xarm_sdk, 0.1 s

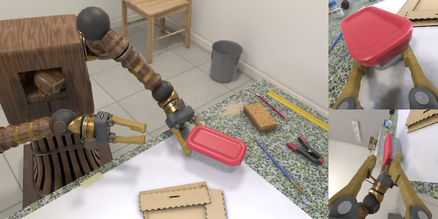R 528 253 851, 41 91 -6, -2 -6 -100, 30. L 541 431 769, 90 27 -35, 29 -96 0, 71. Camera 1090 112 1455, -70 26 -66, 31 95 5
right.set_servo_cartesian([528.3, 252.9, 851.5, -93.6, -0.3, -24.1])
right.set_gripper_position(258)
left.set_servo_cartesian([540.9, 430.9, 768.7, -179.9, -69.7, 16.9])
left.set_gripper_position(602)

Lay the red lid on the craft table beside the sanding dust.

right.set_servo_cartesian([527.2, 246.7, 855.1, -93.7, -0.2, -23.8])
left.set_servo_cartesian([543.5, 430.8, 769.5, -180.2, -70.2, 18.7])
left.set_gripper_position(554)
